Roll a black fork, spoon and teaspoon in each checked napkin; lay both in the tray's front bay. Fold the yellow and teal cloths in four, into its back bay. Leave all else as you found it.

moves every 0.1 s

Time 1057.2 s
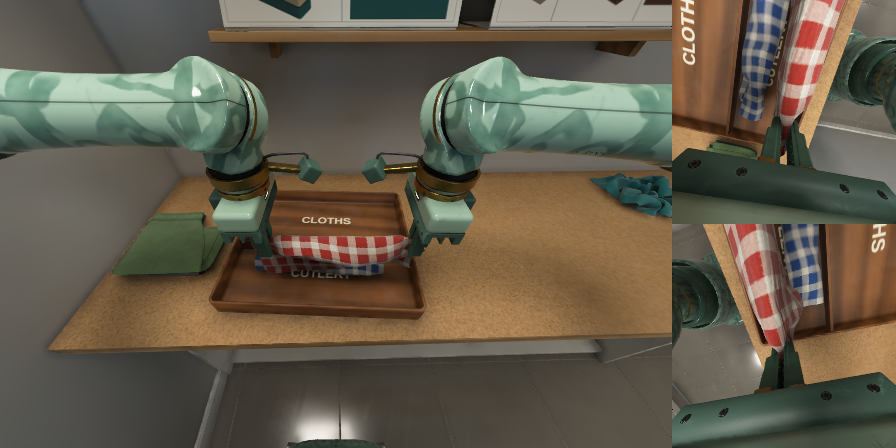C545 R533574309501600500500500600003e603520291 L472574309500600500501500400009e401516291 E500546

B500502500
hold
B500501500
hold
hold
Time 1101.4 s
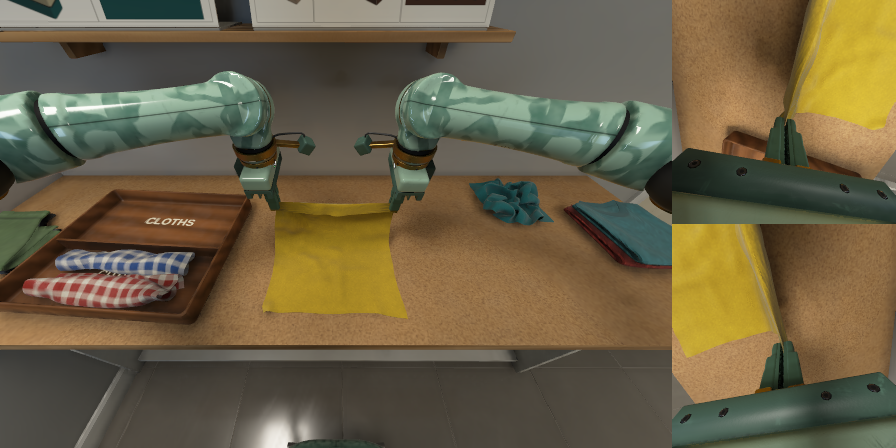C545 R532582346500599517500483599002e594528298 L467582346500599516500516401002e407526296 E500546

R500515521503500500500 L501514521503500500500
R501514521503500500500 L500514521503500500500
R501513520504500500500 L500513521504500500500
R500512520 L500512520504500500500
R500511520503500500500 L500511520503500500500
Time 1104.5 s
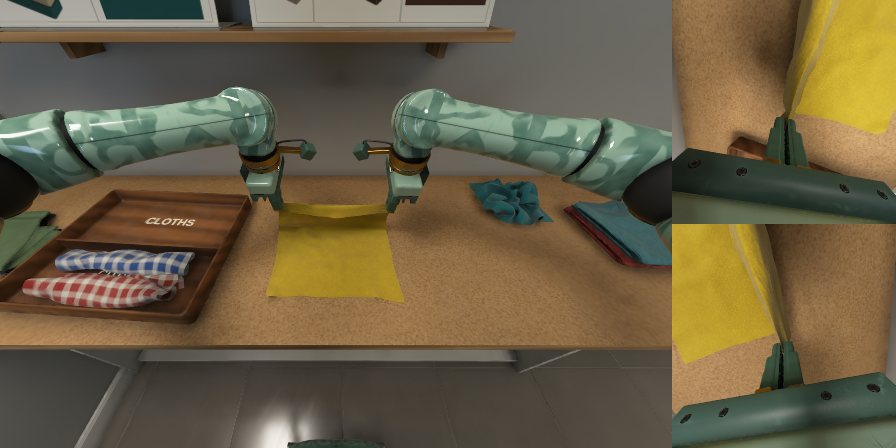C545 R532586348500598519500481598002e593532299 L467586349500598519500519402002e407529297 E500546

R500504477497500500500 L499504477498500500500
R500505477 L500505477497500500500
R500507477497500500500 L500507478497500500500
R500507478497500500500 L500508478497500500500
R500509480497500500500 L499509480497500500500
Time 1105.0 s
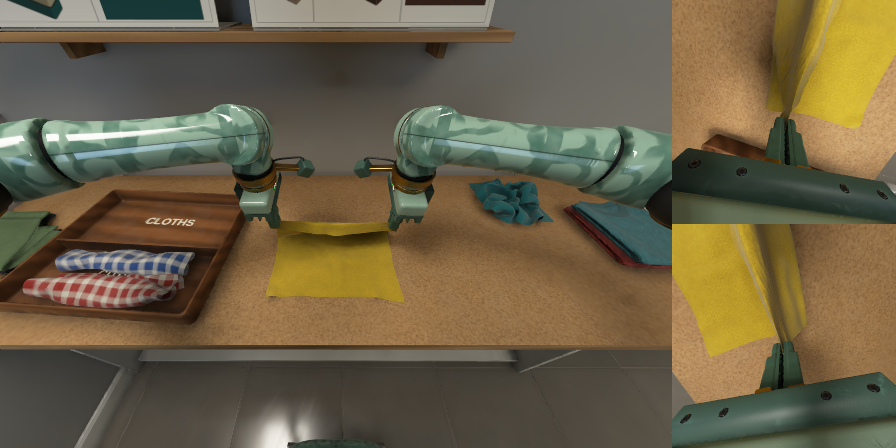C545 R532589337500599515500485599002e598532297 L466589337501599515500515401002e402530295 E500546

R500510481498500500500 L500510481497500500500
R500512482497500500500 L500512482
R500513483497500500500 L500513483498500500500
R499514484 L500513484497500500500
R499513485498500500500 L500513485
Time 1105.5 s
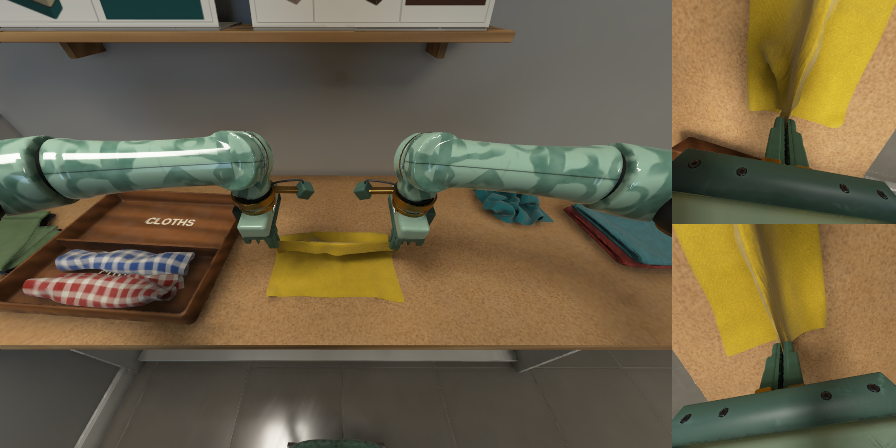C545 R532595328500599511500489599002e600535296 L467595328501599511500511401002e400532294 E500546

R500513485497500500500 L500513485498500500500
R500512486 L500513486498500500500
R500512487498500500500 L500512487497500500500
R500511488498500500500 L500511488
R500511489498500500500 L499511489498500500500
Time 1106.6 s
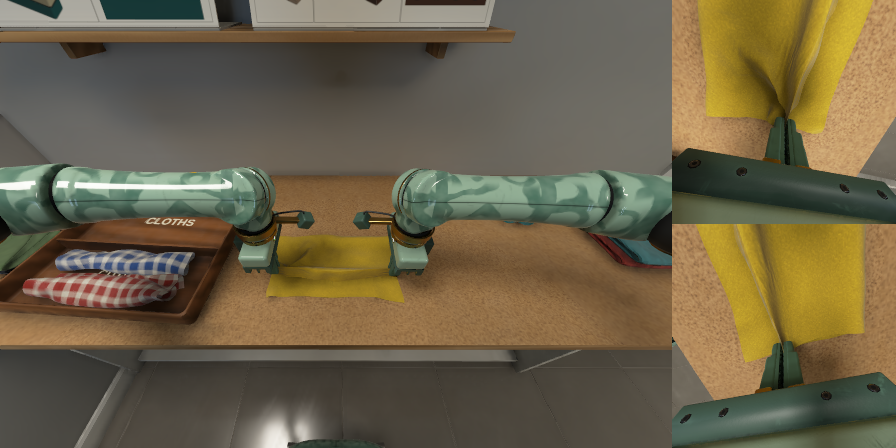C545 R532605319500600505500495600002e601540295 L467605319501600505500505400002e399537293 E500546

R500501498499500500500 L500502498499500501500
R500503497 L500504497498500501500
R500505497498500500500 L500505497
R500505498497500500500 L500505498498500500500
R500504500 L500504499497500500500
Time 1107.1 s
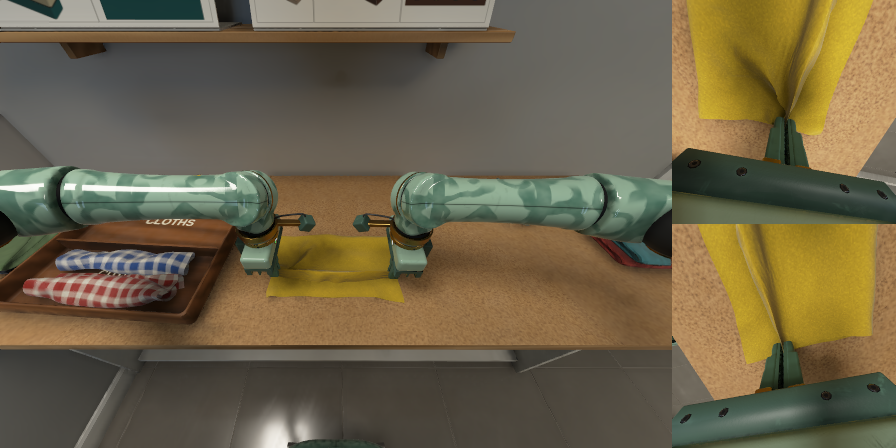C545 R532607318500600502500498600002e601541295 L467607318500600503500503400002e399538293 E500546

R500504501498500500500 L500505500
R500505502 L500506502498500500500
R500504504 L500506503
hold
hold
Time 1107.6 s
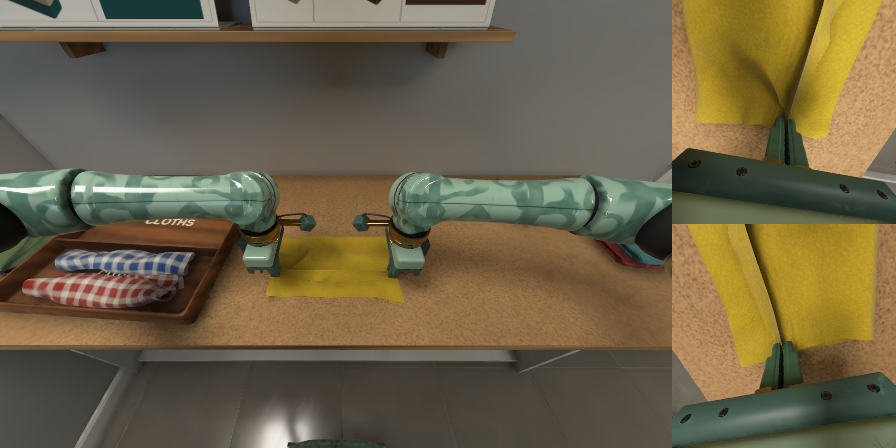C545 R532609319500600501500499600002e600542295 L467609319500600500500500400002e400539294 E500546

L500499499500500500500
hold
R500500500499500500500 L500500500
hold
R500500499 L500500500
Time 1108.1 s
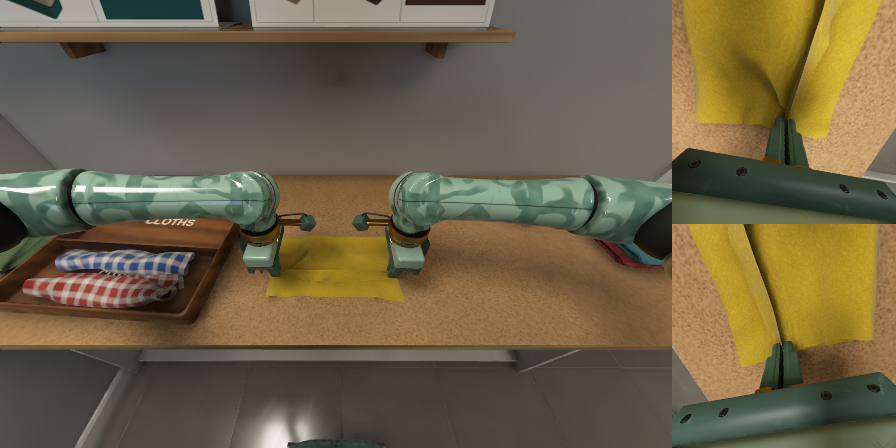C545 R532609319500600500500500600002e600542295 L467609319500600500500500400002e400539294 E500546

R500501499
R500501499500500500510 L500500499500500500510
R500499499500500500505 L500500498500500500505
R500498497500500500506 L500499497
R500499496 L500499496
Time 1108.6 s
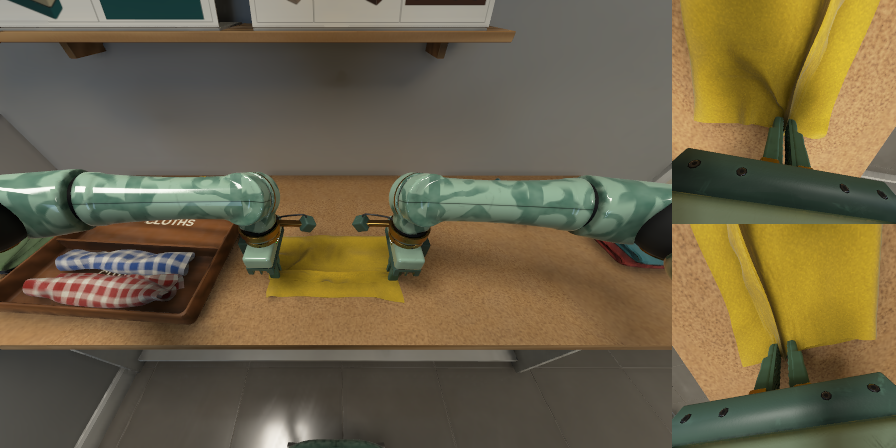C545 R532609318500600500500500600011e600542295 L467609318500600500500500400005e400539294 E500546

R500500496500500500505 L500500496500500500511
R500501496 L500500497
R500501496500500500506 L500500497500500500506
R500501497 L500500496
R500500497500500500505 L500501496500500500505
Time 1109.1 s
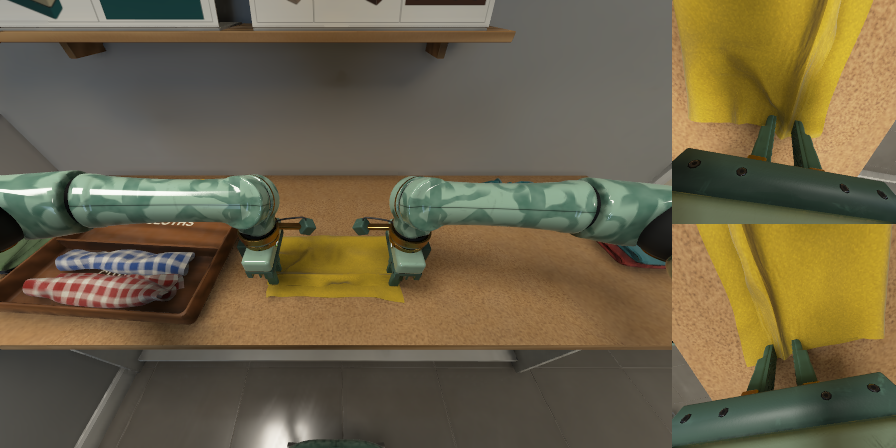C545 R532609317500600500500500600027e601543295 L467609317500600500500500400027e400539293 E500546

R500501496 L500501496
R500501496500500500506 L500501496500500500506
R500500496 L500500496
R500500496500500499505 L500500497500500500505
R500500496 L500500496
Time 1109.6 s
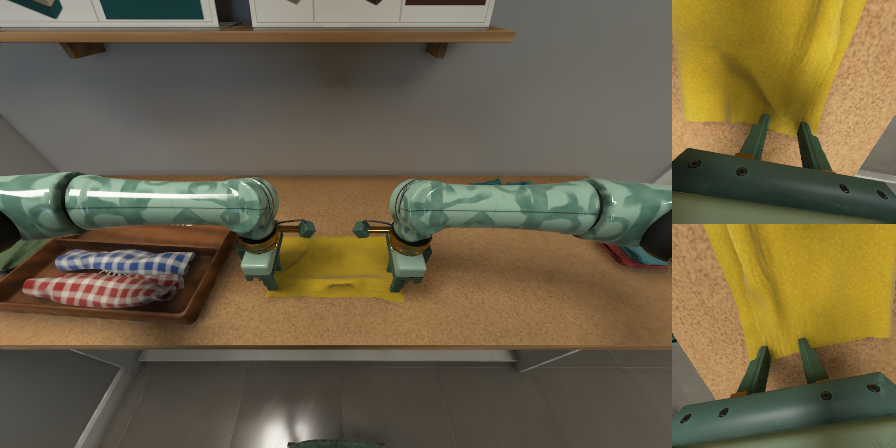C545 R532609315501600500500500600038e601542295 L467609315500600500500500400038e399539293 E500546

R500500497 L500500496
hold
hold
R500501499
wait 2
R500495498 L500496499
R500490497500500501503 L499491498500501500503
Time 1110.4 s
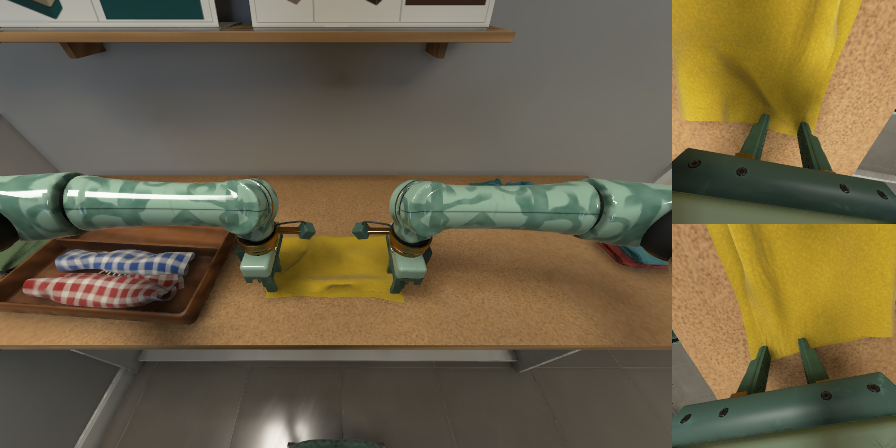C545 R532609314501600500500500600038e601542295 L467609314500600500500500400038e399539293 E500546

R500485498 L500486499
R501483499 L500484500
R501483501 L500484501
R500484502500499500503 L500484502500500500503
R500485504 L500484503
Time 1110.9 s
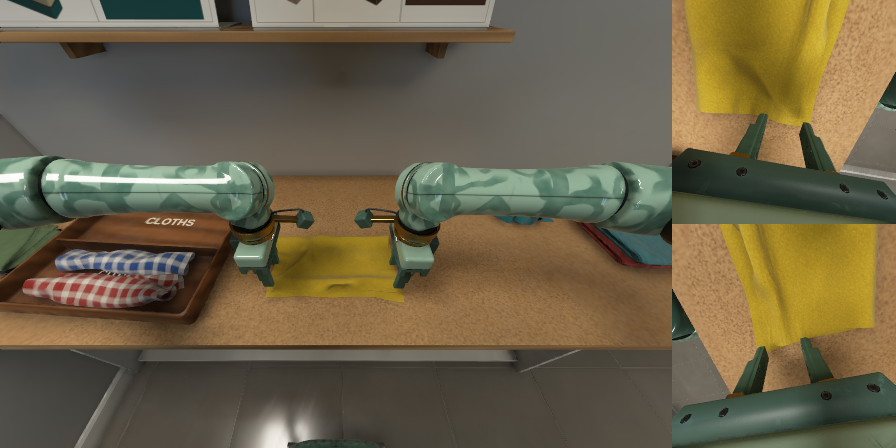C545 R532601315500600500500500600044e602537294 L467601315500600500499500400044e398534293 E500546

R500487504 L500486504
R500492502 L500492502
hold
R500499500
hold
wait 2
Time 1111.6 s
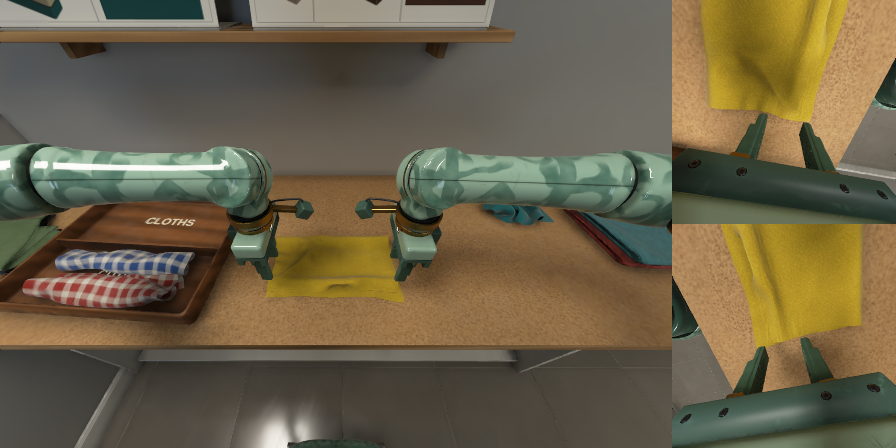C545 R532597316500600500500500600044e602535294 L466597316500600500499500400044e399532293 E500546

R499498497500506500500 L501498504500505500500
R499497495500511500503 L501496508499510500503
R498496495501513500500 L501495510499513500500
R497496495501514500500 L501496510500514500500
R496496494501515500500 L502496511501515500500
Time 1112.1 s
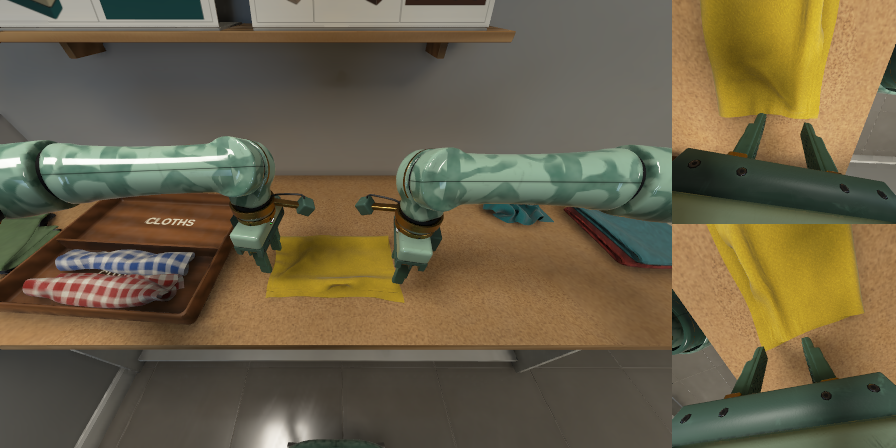C545 R532596314500600502517499599047e601532295 L467596320500600499482499402047e400533294 E500546

R496496494501516501500 L503496512501515500500
R496496494501517501500 L504496512500516500500
R495497495500517500504 L505496512500517500504
R493497495500517500500 L505497512500518500500
R493497495501518501500 L505498512500518500500
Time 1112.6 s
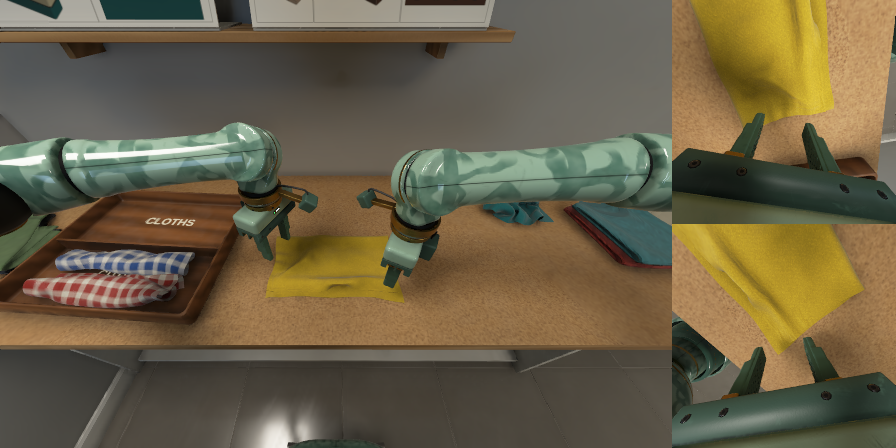C545 R529594312500600503546497589051e599528295 L469594327500600499454499411051e404535296 E500546

R493498495501519501500 L506498513500518500500
R492499495501519501504 L507498513500518500504
R491499496501519501500 L507499514501519500500
R490500495502519501500 L509500514501520500500
R489501495502520501500 L511501515500520500500
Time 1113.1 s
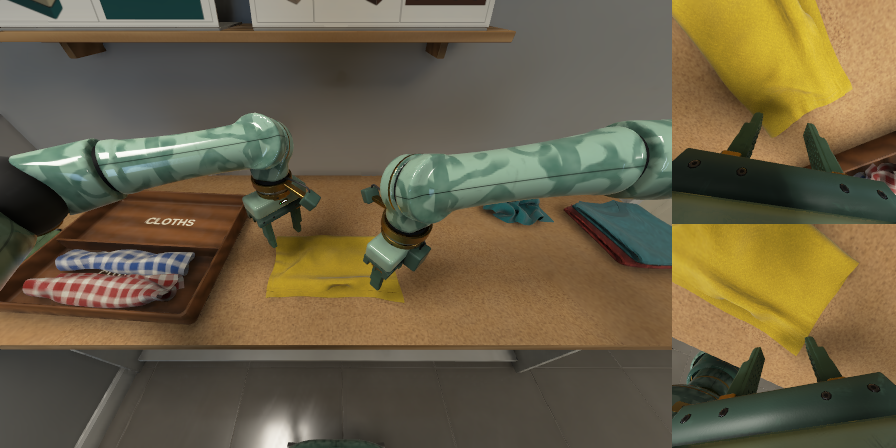C545 R525594309500600506574496567055e595524297 L473594334500600499426499432055e410538299 E500546

R488501496502520502504 L512501515500519500504
R487501497501519502500 L514501515501519499500
R485501497501519502500 L515502513501519499500
R485502497502519502500 L516502511500519500500
R484503497502518502503 L516502510500518500503
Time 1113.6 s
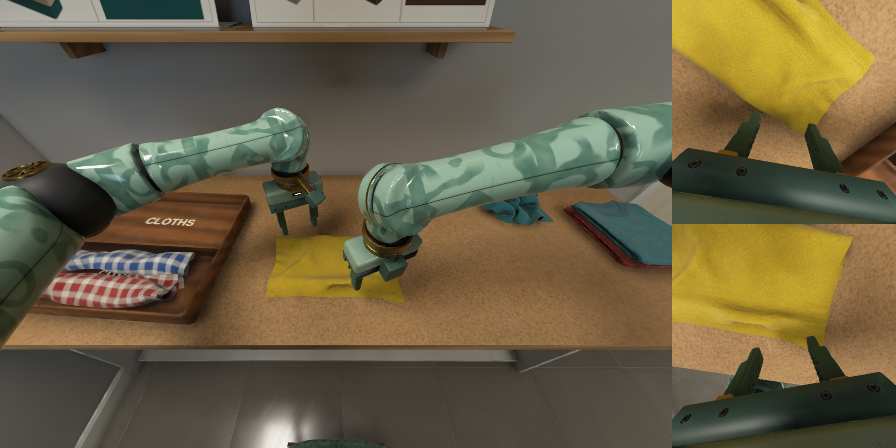C545 R518595308500599510593496537059e587520299 L480595341500600499408499462059e420542302 E500546

R484503498502516502500 L517502507501517500500
R483503499501515502500 L517503505501515500500
R483505500501513501500 L518505502501513500500
R481507500501511501500 L519507502500510500500
R480508500501509501500 L520509501500509500500
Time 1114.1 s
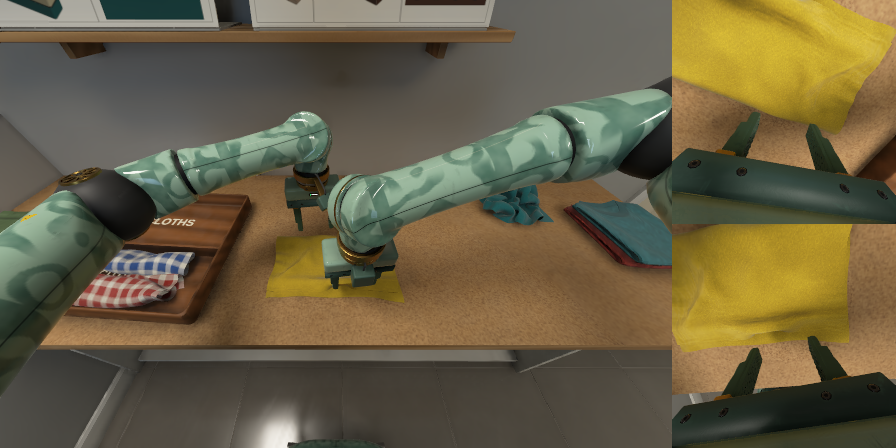C545 R510597308501599513599497514062e576519302 L488597344499600499401499485062e430545304 E500546

R480509500500508502503 L521510501500508499503
R480510500500507502500 L521510500501508499500
R482510500501507501500e482509504 L519509500501507500500
R489506500 L511505499
R496501499 L504501499
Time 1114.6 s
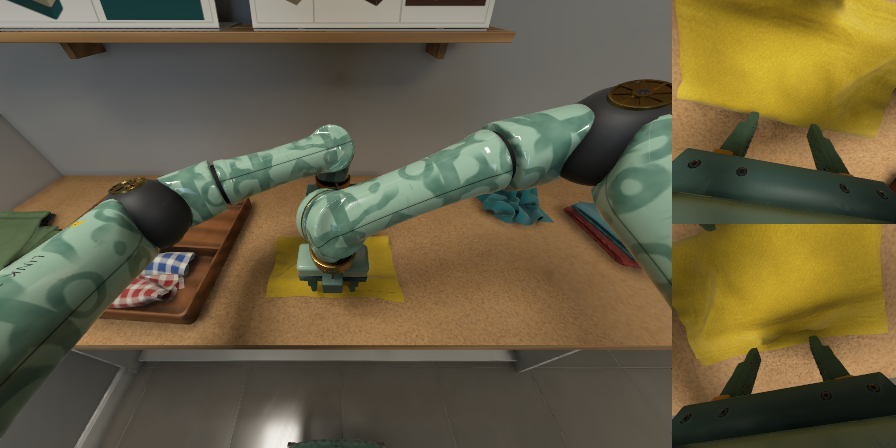C545 R500603308501599514600499500065e567522304 L498603345500600499400500499065e439549304 E500546

hold
hold
L500500500500501500500
hold
hold
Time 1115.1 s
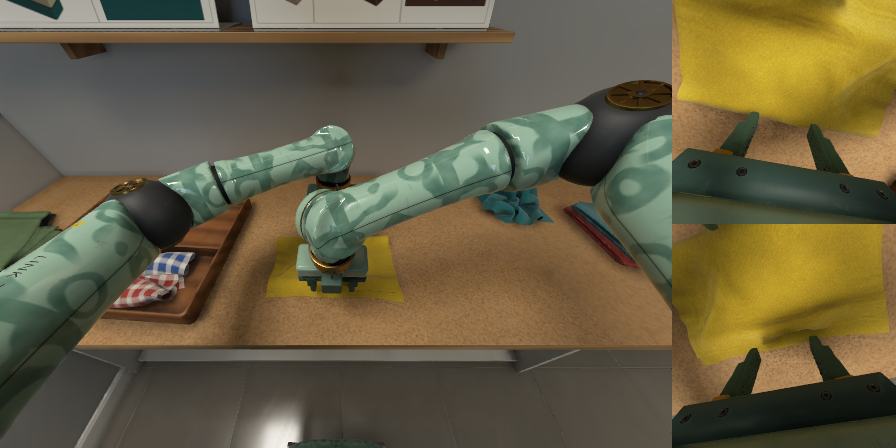C545 R499603308501599514600499500065e567522304 L499603345500600499400500500065e439549304 E500546

R500503500 L500502499
R500507501 L500506499
R500509501500500501500 L500508499
R500508501 L500508499
R500508501 L500507499501500499500
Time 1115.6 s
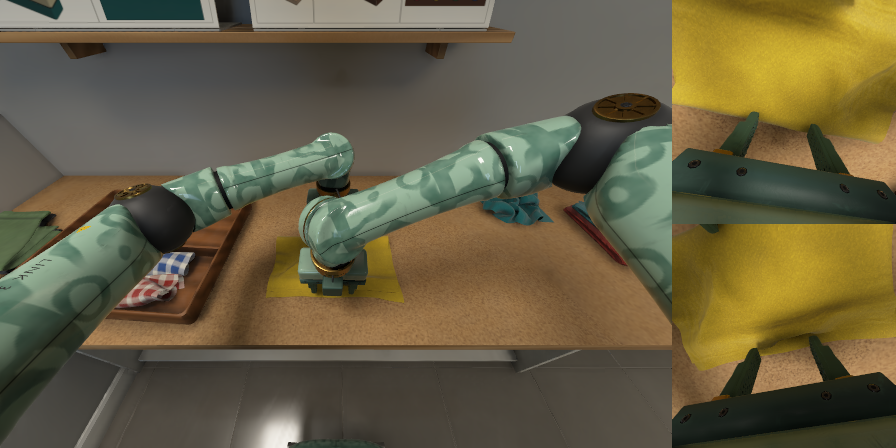C545 R499606309500599514600500500065e567525305 L499606345500600500400500500065e439551304 E500546

R499508501 L500507499
R499505501 L500504500
hold
R501499499500500500497
R500499499500500500496
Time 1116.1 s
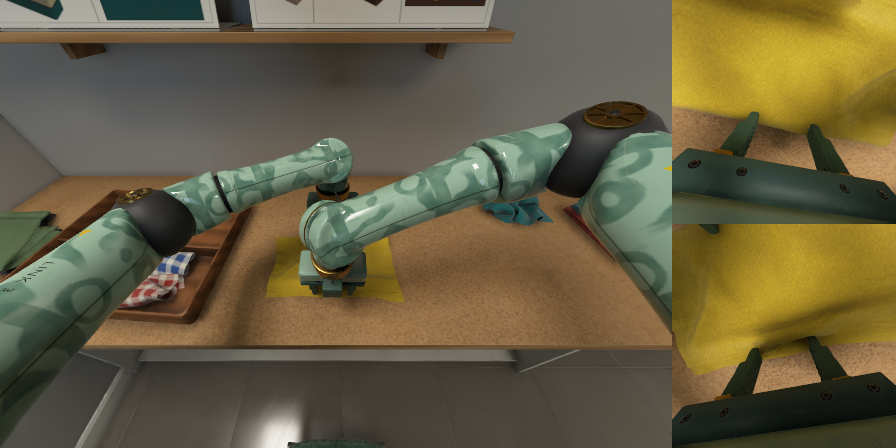C545 R499608309500599514600500500061e567527305 L499608345500600500400500500065e439552303 E500546

L500500499500500500497
R500500500500500500503
hold
L500499499500500500509
hold
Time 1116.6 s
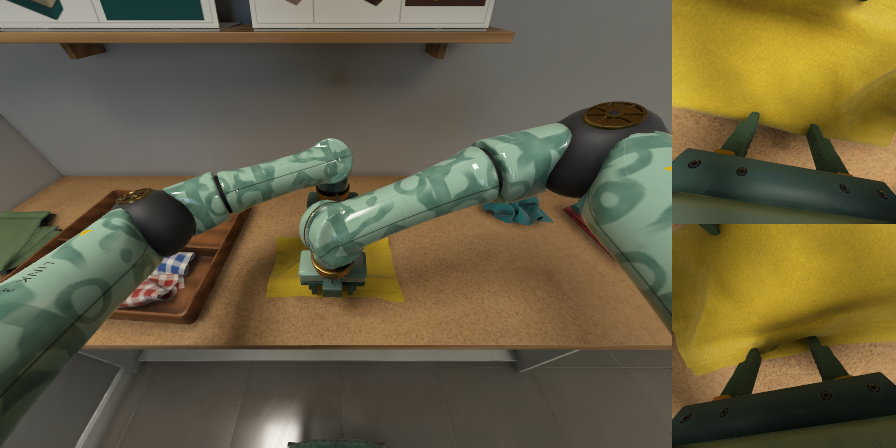C545 R499608309500599514600500500064e567527305 L499608344501600500400501500064e439552303 E500546

hold
L500499500
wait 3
L500500499
R500501499 L500501499
R500502500 L500503500
R500503500 L500503500
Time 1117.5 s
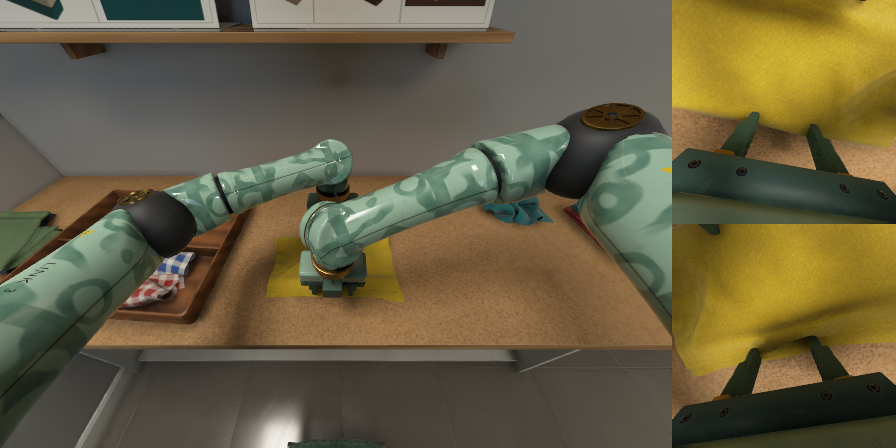C545 R499609309500599514600500500064e567527305 L499609345500600500400500500064e439553303 E500546

R500502500 L500503499
R500502499 L500502499
R500503500500500500494 L500503500500500500494
L500503500
R499502499 L500503500
hold
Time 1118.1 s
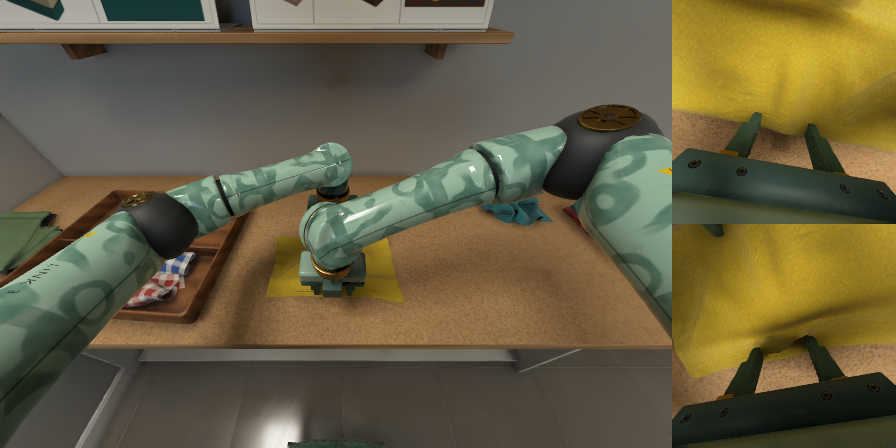C545 R499609310501599514600499500058e566527305 L499610345500600500400500500058e439554303 E500546

R499502499500500501494 L500503500500500500494
hold
R499502500
L500502499
R499502500500500501494 L500502499500500500494
hold
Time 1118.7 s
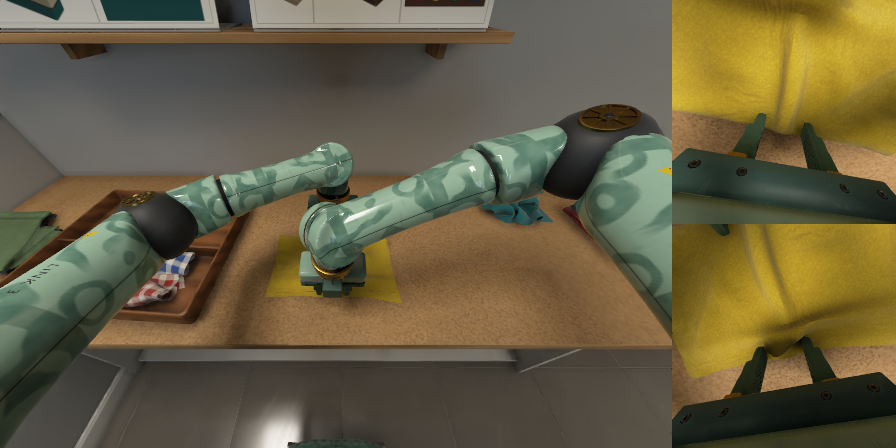C545 R499609309501599514600499500047e566527305 L499610345500600500400500500047e439554303 E500546

L499502500
hold
R499502500500500501494 L499503500500499500494
hold
L500502500500500500500
hold
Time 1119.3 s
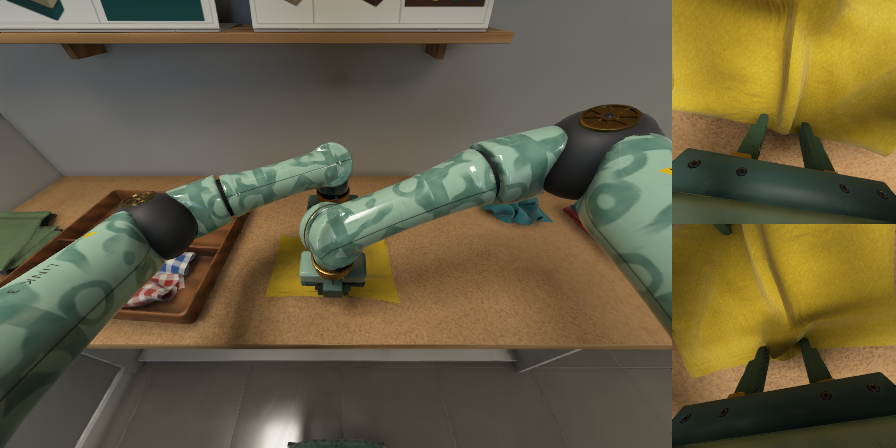C545 R499609310500599514600500500041e566527305 L499610345500600500400500500041e439554303 E500546

R499503499500500501494 L500503500500500500494
hold
R499502499 L499502500
hold
R499502499499500501495 L499503500500500500495
hold
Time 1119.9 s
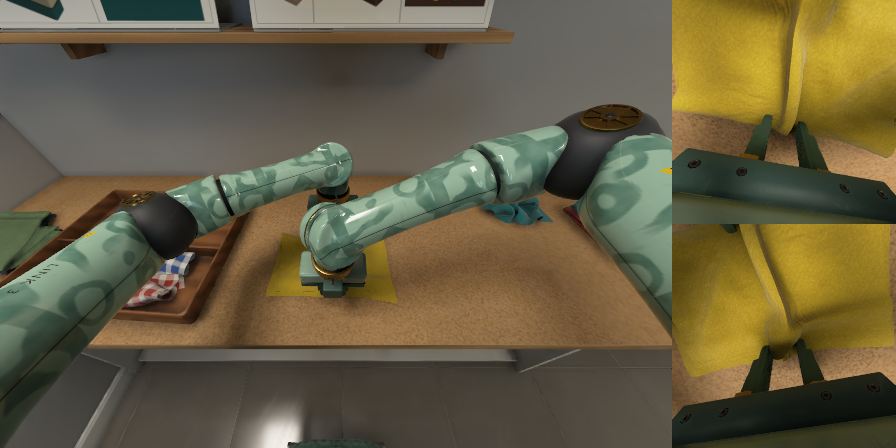C545 R499609309500599514600500500031e567527305 L499610345501600500400501500032e439554303 E500546

L499502500
R499503500
R499503500500501500494 L500502500500500500494
R499502499 L500503500
hold
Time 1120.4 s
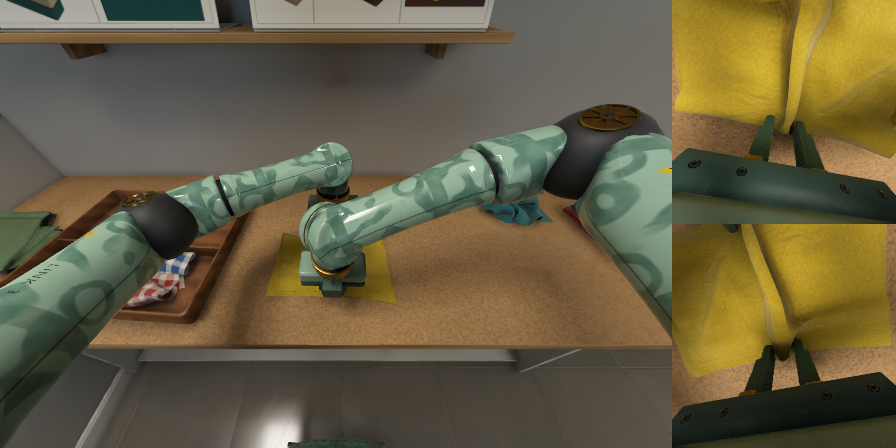C545 R499609310501599514600499499026e566527305 L499610345501600500400501500026e439554303 E500546

hold
R499502500500500501494 L499502500500500500494
hold
R499503499
L499503500
R499502499500500500494 L499503500500500501494
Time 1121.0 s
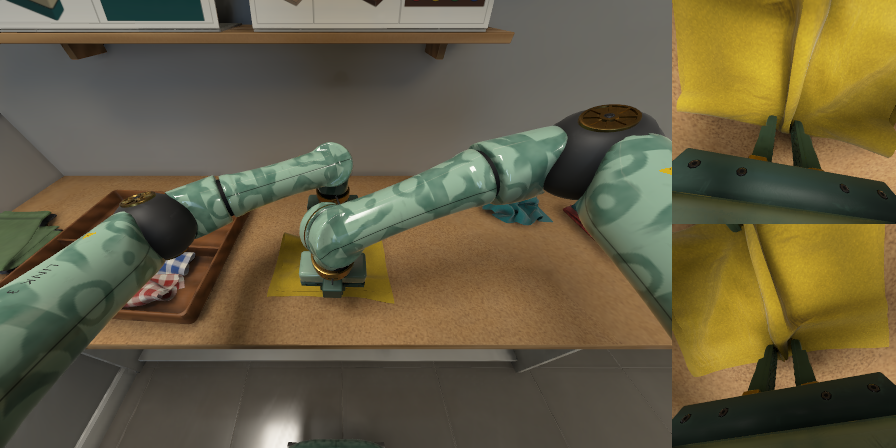C545 R499609310500599514600500499020e566527305 L499610345501600500400501500021e439554303 E500546

hold
hold
R499503500
R499503500499500501495 L499502500500500500494
hold
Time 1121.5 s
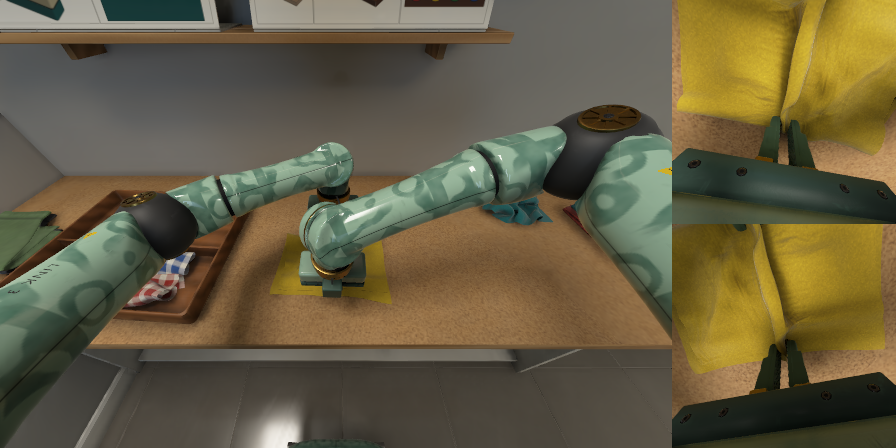C545 R499609310500599514600500499010e566528305 L499610345500600500400500500012e439554304 E500546

R499502499
L498503501
R500502499500500500497 L498503501500499500496
R500503499
L499502501500500501500
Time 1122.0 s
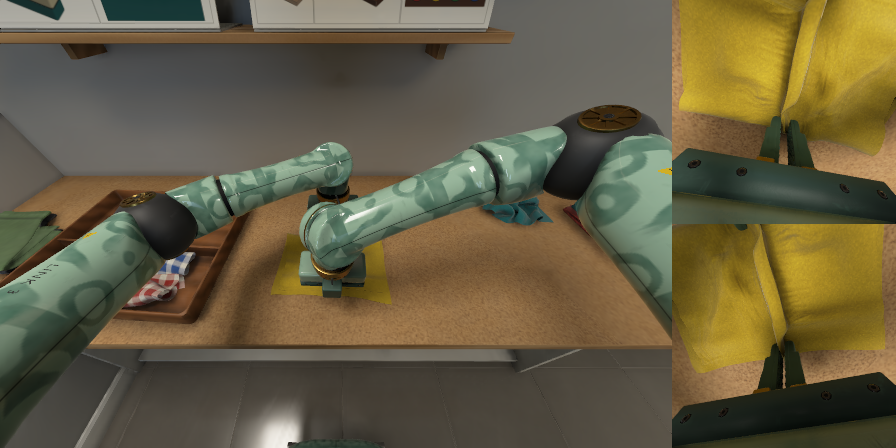C545 R499609310500599514600500499005e566528305 L499610345501600500400501500010e439554304 E500546

hold
R500502500500500500497 L499503501500500501497
hold
R500503500 L499503501501500500497
L499502501501500500497
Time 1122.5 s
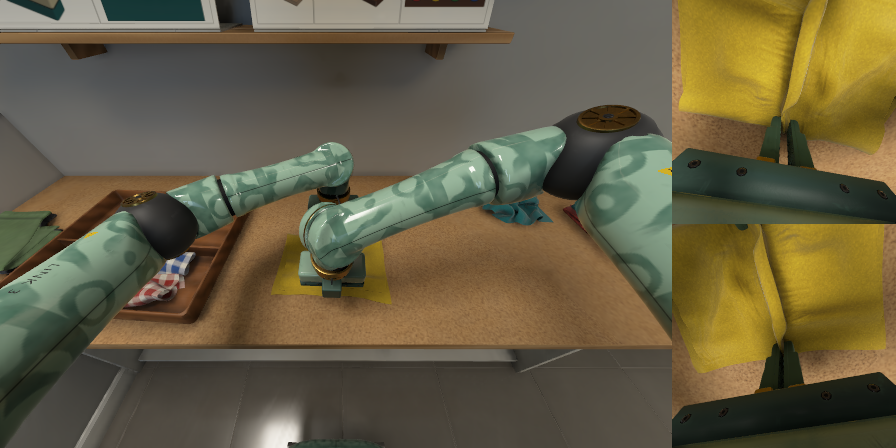C545 R499609310500599514600500499003e566528305 L499610345501600500400501500010e439554304 E500546

L499502501500500500497
R501503500500500500504 L499503501
hold
hold
R501502500
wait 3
R501499499 L499498501
R501495499499499500500 L499493501
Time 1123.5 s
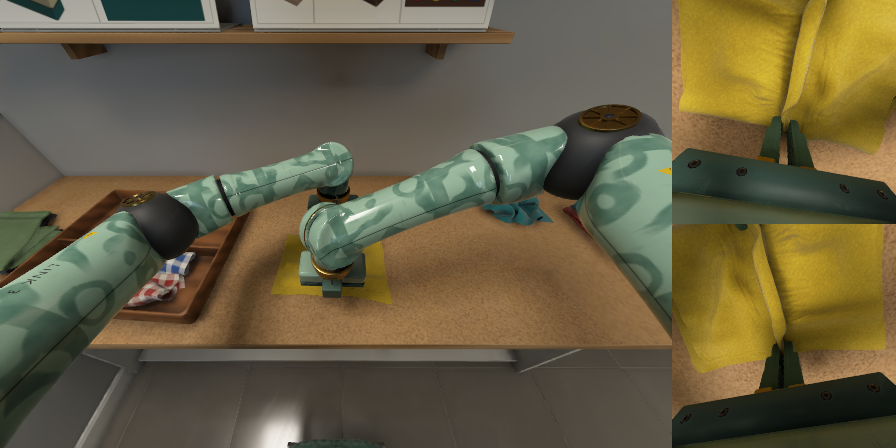C545 R499609310500599514600500499003e566527305 L499610345501600500400501500010e439553304 E500546

R500490499 L499488500501500501497
R500487499 L500486499
R500485499 L500484499500500500497
R500485500 L500484500500500500500
R500485500 L500484500
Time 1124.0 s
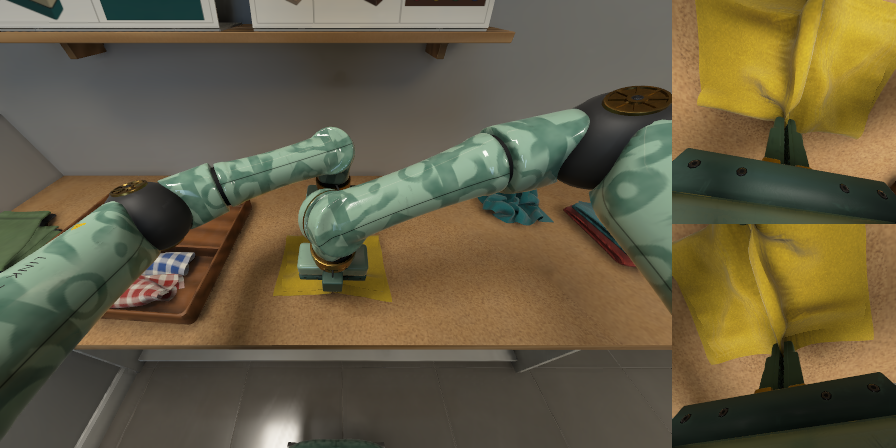C545 R499603309500599513600500500003e567523304 L499603345500600500400500500003e439549304 E500546

R501484500 L500483499
R501484499 L500483499
R500484499 L500484500500500500504
R499485499 L500485500
R500485499 L500486499
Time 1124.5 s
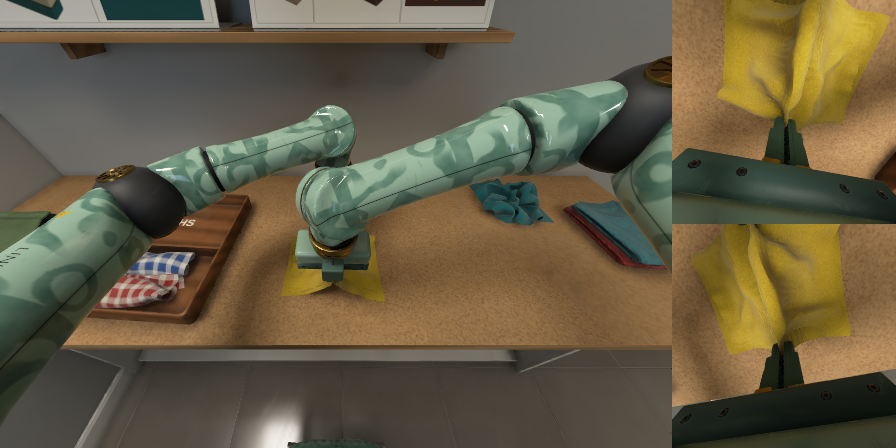C545 R499595309500599513600500500003e568517303 L499594345500600500400500500003e438544305 E500546

R500486499 L500486499
R500487499 L500488499
L500493500
R500498500
hold
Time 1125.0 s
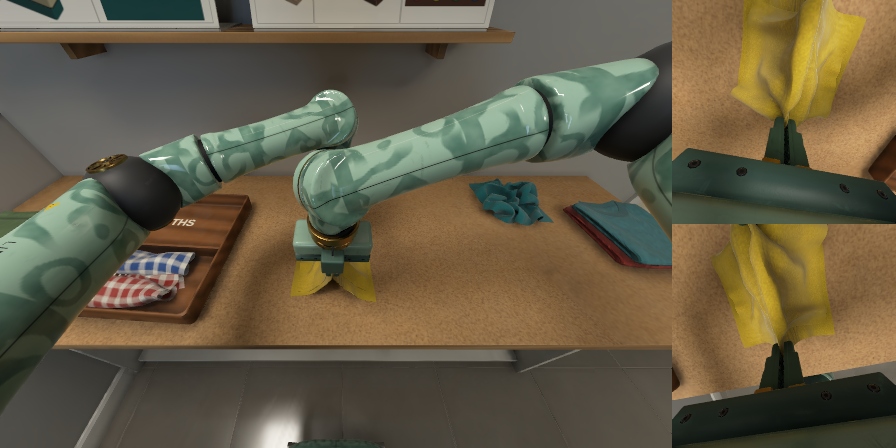C545 R499590309500599513600500500003e569514302 L499590345500600500400500500003e439541305 E500546

hold
R500499499
hold
R500498499 L500498499
R501491499500498500500 L499491499500498500500
R501483499500496500500 L498483499500497500500
R502478499501496499500 L498479499500496500500
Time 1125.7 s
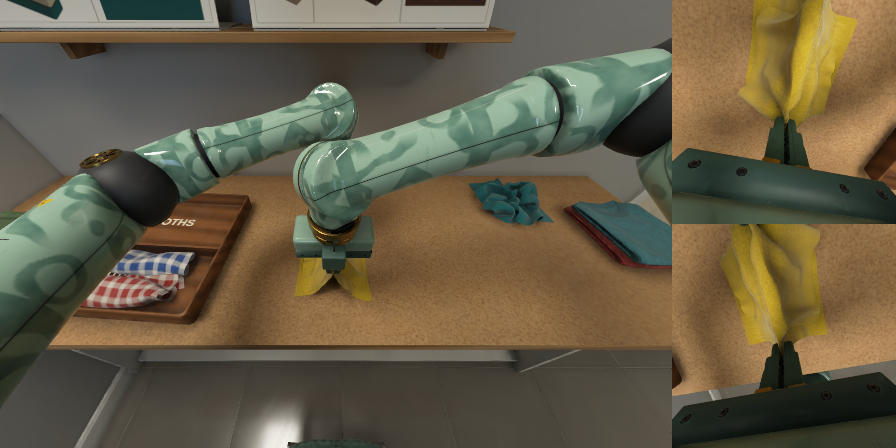C545 R500588309499599513600500502003e570512301 L499587344500600500400500498003e438539305 E500546

R503478499501496499500 L497478499500495500500
R503479499500495500500 L497479499500494500500
R504480500500494500500 L496481498500494500500
R505482500500490500500 L495482498500491500500
R507484500500486500500 L493484497500487499500
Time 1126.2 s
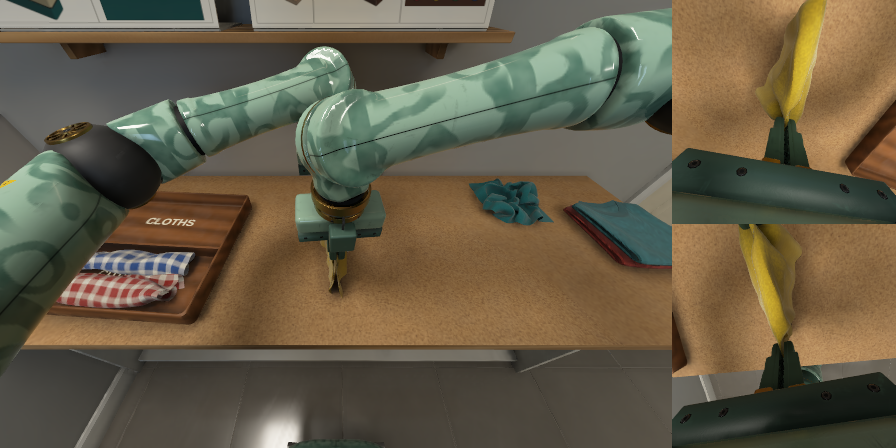C545 R501576309498599514599500514003e574507299 L496576344500600500401500486003e437531305 E500546

R508485501500484500500 L492485496500484500500
R510486502501483500500 L490486495499483500500
R511487503501483500500e516506498 L489486495499482500500
R512487503500482500500e516508498 L488487495500482500500
R511489503500482499500e515509500 L489489494500482500500
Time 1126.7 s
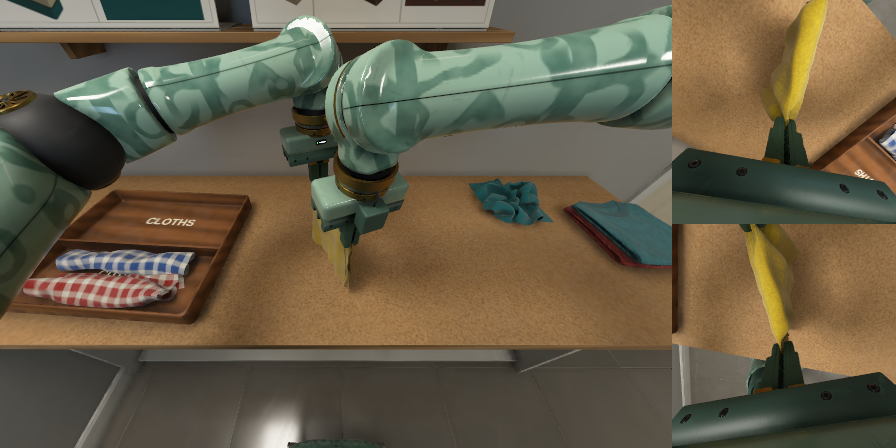C545 R507569310494599512590500543003e582509297 L491569342500600500410500457003e431524303 E500546

R510490504500482499500e514507499 L490490493500482500500
R509491505501482500500 L491490493500482500500
R510491506501482500500 L491491492500482500500
R510492506500482500500 L493492491499482500500
R509492507500482500500 L493492491499482500500
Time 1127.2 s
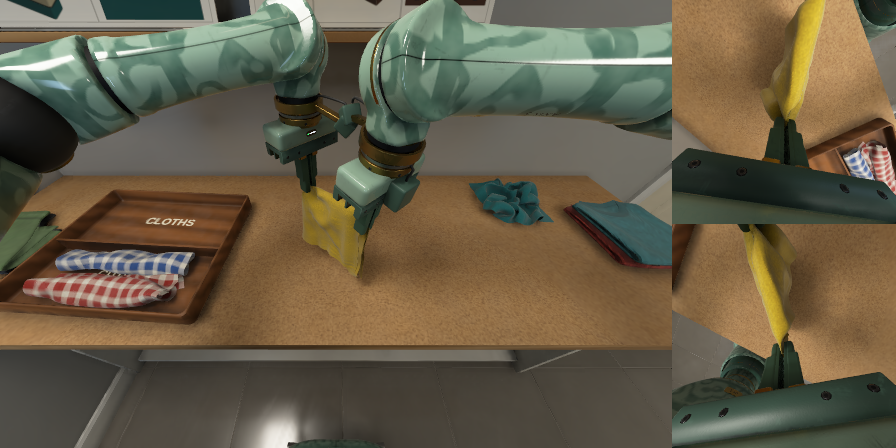C545 R512564313490599510571500570003e589513297 L487564338500600500429500430003e425517301 E500546

R508493508500482500500 L493493491500482500500
R507494508501482499500 L493494490500482500500
R506495507501483499500 L495495489500483500500
R505495508501484500500 L496496490500483500500
R504496508500484500500 L497496490500483500500
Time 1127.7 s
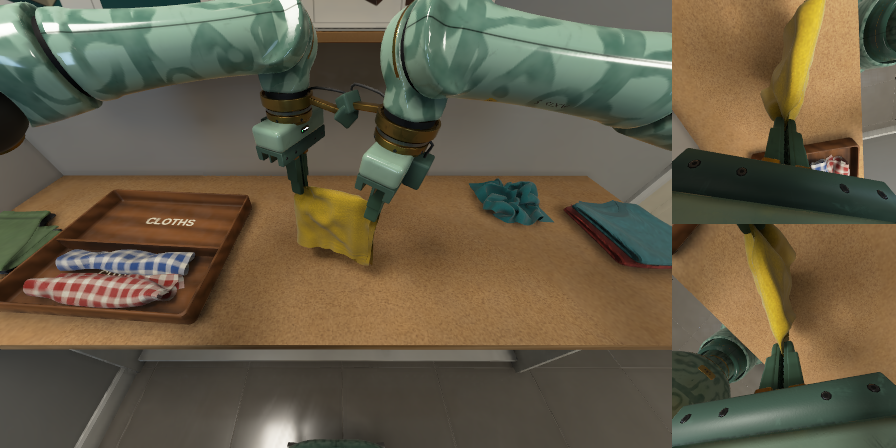C545 R515561318488599507545500589003e592517297 L484561333500600501455501411003e420511298 E500546

R504497507500484500500 L497496490499484500500
R503497507500484500500 L498496490500485500500
R503497507501485500500 L498497490500485500500
R503497507501486500500 L498497490500486500500
R502498506500487500500 L498498490499487500500
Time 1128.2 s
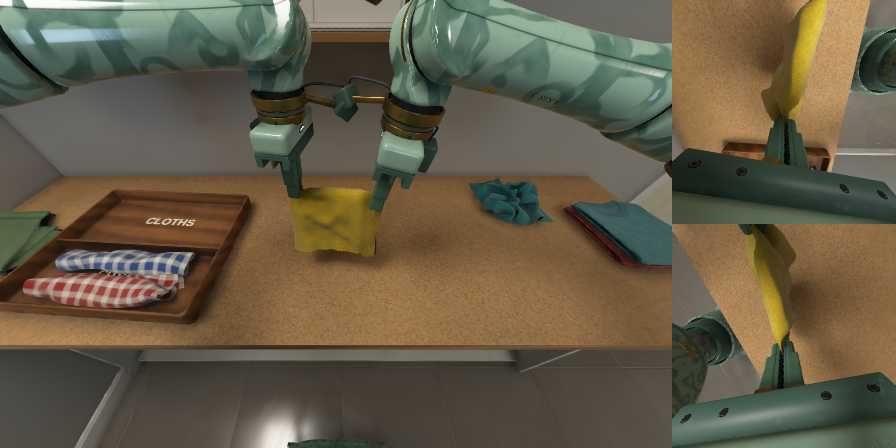C545 R517560322486599503519500598003e592520298 L483560328500600500481500402003e418506295 E500546

R502498506500488499500 L499498490500488500500
R501499506500489499500 L500498492500489500500
R501499504501493500500 L500498495500493500500
hold
L500500499
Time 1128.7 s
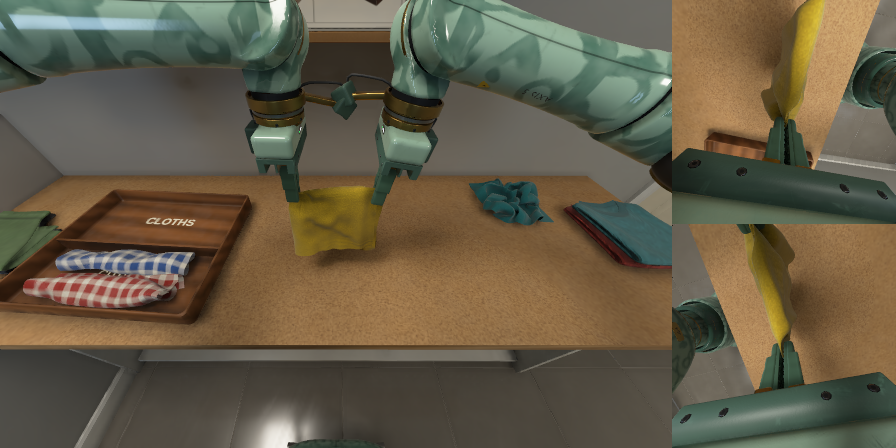C545 R518559324486599501504499600003e591522298 L482559325500600500496500400003e417504294 E500546

R500499499
hold
hold
hold
hold
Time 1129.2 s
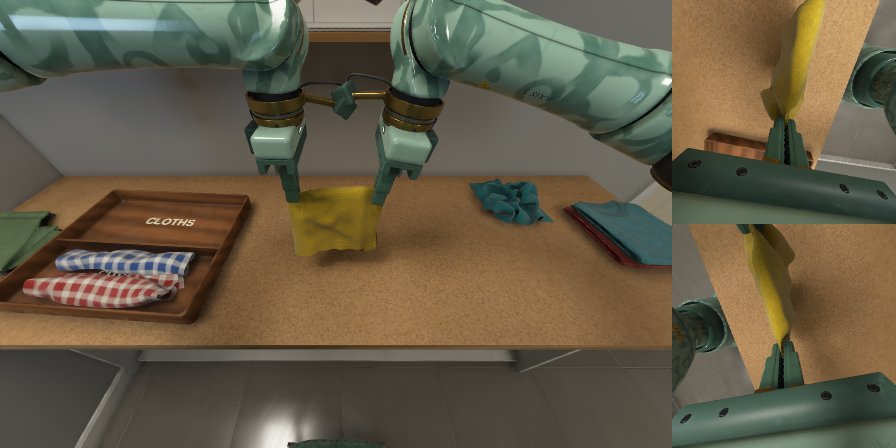C545 R518559324486599501504499600003e591522298 L482560325500600500496500400003e417504294 E500546

hold
B500504500
B501511500
L499500499500499500500 B501520499
B501529499
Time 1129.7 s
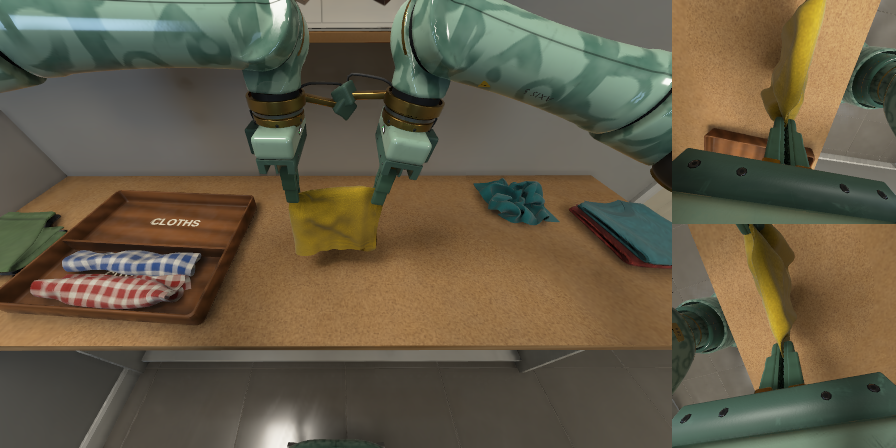C545 R518559324486599501504499600003e592522298 L482560325500600500497500400003e418504293 E500546

B502537499
B502544499
B502550499
B503555499
B503560499
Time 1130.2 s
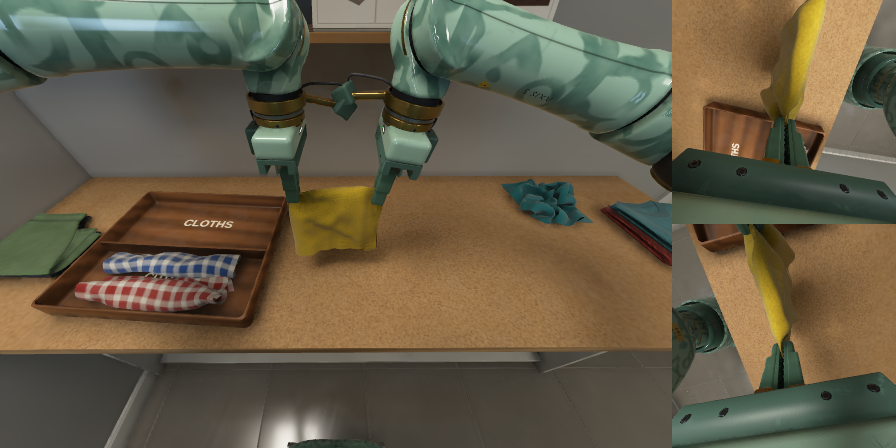C545 R518559324486599501504499600003e594522298 L482560325500600500497500400003e420504293 E500546

L499499500 B503565499
B503568498
B504569498
B503569499
B503569499
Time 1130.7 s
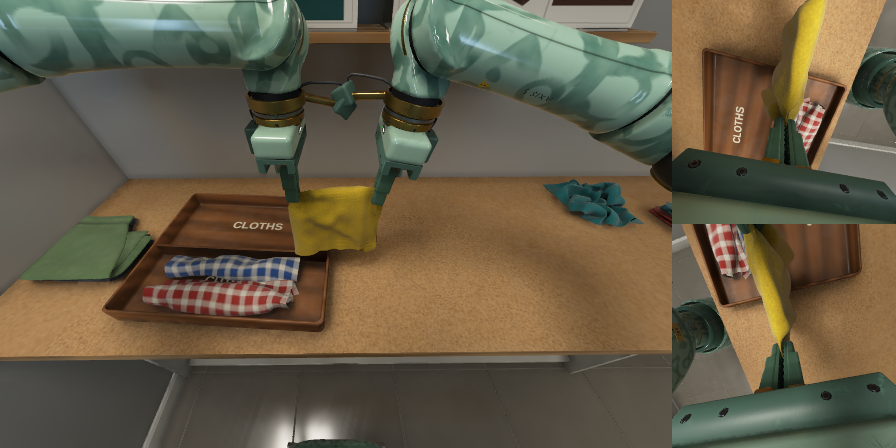C545 R518559324486599501504500600003e595522298 L482560325500600500497500400003e420504293 E500546

B503568498
B504566498
B503562499
B503558499
B502553499
